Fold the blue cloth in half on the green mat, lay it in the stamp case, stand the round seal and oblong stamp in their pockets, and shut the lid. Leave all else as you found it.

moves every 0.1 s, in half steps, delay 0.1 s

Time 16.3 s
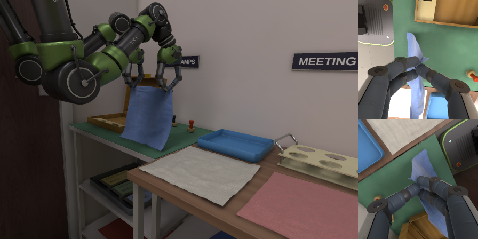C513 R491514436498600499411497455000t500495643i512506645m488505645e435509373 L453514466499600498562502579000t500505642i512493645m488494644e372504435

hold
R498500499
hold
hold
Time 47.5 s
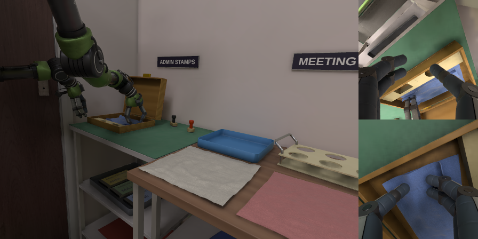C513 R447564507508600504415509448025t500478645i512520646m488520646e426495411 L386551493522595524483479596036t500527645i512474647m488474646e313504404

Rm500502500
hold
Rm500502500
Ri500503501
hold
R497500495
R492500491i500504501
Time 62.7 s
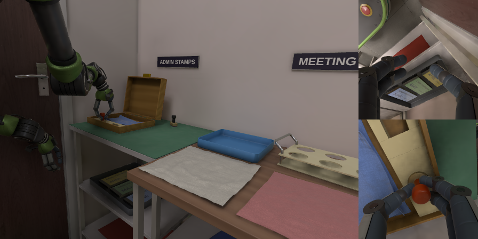C513 R402560511491600497420491441004t500488644i512510645m488508646e412510418 L363611470522595524483479596036t500527645i512474647m488474646e296516394

Rt500497500i500503500m500503500
Rt500496500i500504500m500504500
Rt500490500i500509500m500513499
Ri500513500m500516499
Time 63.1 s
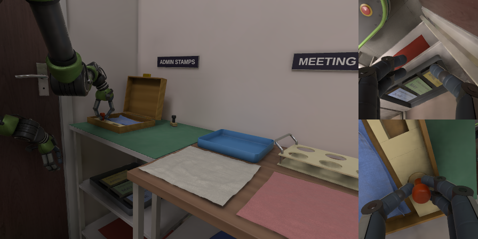C513 R403559511491600497420491441011t500485645i512514646m488511647e412511418 L363611470522595524483479596036t500527645i512474647m488474646e296516394

Rt500493500m500515499
Ri500505500m500506500
Rm500500501
R500494497t500497501i500501501m500500501
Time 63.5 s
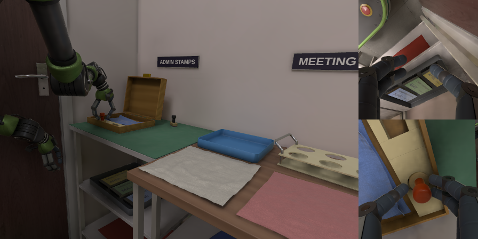C513 R403559511491600497420491441033t500476645i512525646m488526646e412511418 L363611470522595524483479596036t500527645i512474647m488474646e296516394

R500486497
R500472497
R503456497t500499500
R509442495
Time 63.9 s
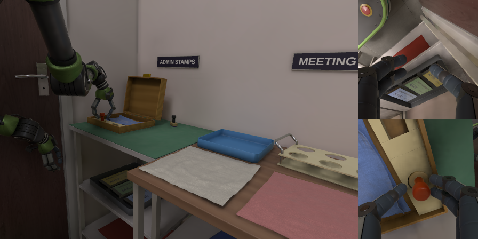C513 R402557510491600497420491441036t500473646i512526647m488526647e412510418 L363611470522595524483479596036t500527645i512474647m488474646e296516394

R524434486
R543434476501500498500
R566444460503500500500
R586458454504500498500
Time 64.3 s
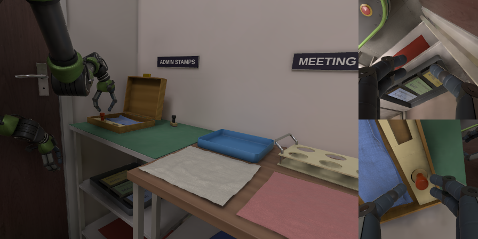C513 R406547509491600498420491441036t500473646i512526647m488526647e413511417 L363611470522595524483479596036t500527645i512474647m488474646e296516394

R604468451504500498500
R613476455504500498500
R620482463504500498500
R623488476505500497500
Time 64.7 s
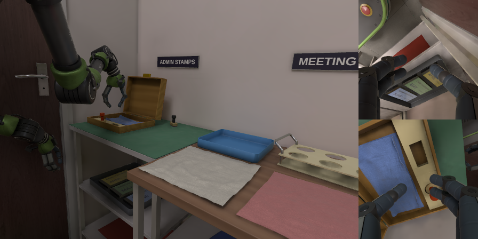C513 R423540501491600501420494441036t500473646i512526647m488526647e420517411 L363611470522595524483479596036t500527645i512474647m488474646e296516394

R627492487505500497500
R629496496507500498500
R629498506507500498500
R627502515508500496500
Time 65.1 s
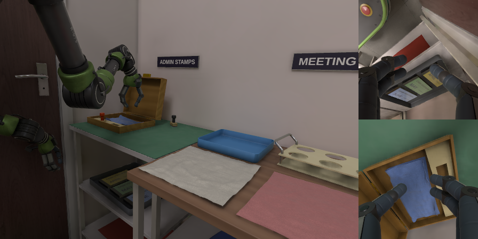C513 R445539499493600504420496440036t500473646i512526647m488526647e429519408 L363611470522595524483479596036t500527645i512474647m488474646e296516394

R625506524507500495500
R621510531508502496500
R618512542508502496500
R609516552508500496500
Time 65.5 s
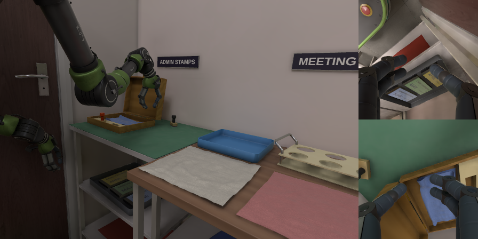C513 R468540503494600508420500440036t500473646i512526647m488526647e438516410 L363611470522595524483479596036t500527645i512474647m488474646e296516394

R602520565
R591524569505500497500
R578524569507500498500
R559520558507500498500
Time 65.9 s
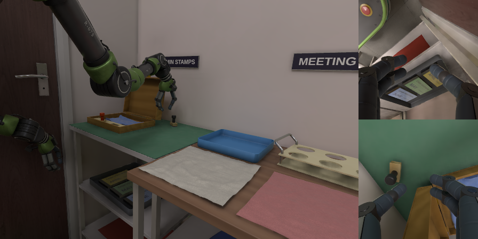C513 R486544514496599511420503441036t500473646i512526647m488526647e446508418 L363611470522595524483479596036t500527645i512474647m488474646e296516394

R540514543
R523508526
hold
R503500503
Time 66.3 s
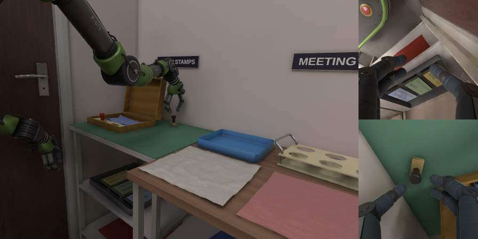C513 R495547523496599513420505441036t500473646i512526647m488526647e451500425 L363611470522595524483479596036t500527645i512474647m488474646e296516394

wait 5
R498498499
hold
hold
hold
R500508500501500498500
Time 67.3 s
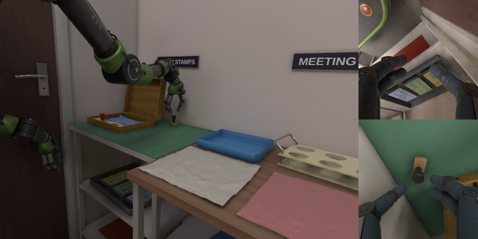C513 R496547523496599514420505441036t500473646i512526647m488526647e451499425 L363611470522595524483479596036t500527645i512474647m488474646e296516394

R500520500
R499538502
R499546502
R498550499503500500500
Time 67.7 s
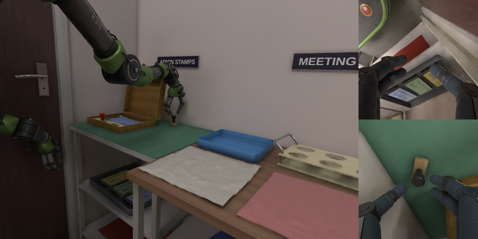C513 R496552524497599514420506441036t500473646i512526647m488526647e451499425 L363611470522595524483479596036t500527645i512474647m488474646e296516394

R498544499
R500536497
R501522498
R500512497
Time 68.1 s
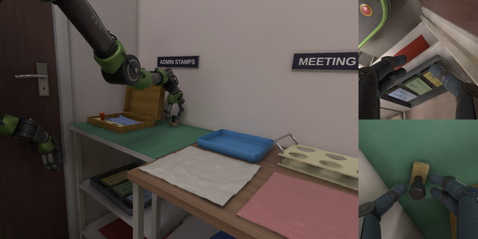C513 R495559524497599515420507441036t500473646i512526647m488526647e451500425 L363611470522595524483479596036t500527645i512474647m488474646e296516394

hold
hold
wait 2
Rt500505500i500494500m500495500
hold
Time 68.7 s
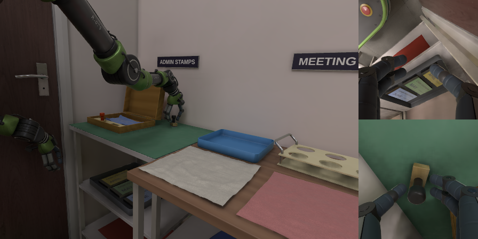C513 R495560524497599515420507441036t500473646i512526647m488526647e451500425 L363611470522595524483479596036t500527645i512474647m488474646e296516394

Rt500505500i500494500m500495500
Rt500505500i500494500m500495500
Rt500505500i500494500m500495500
Rt500505500i500494500m500495500
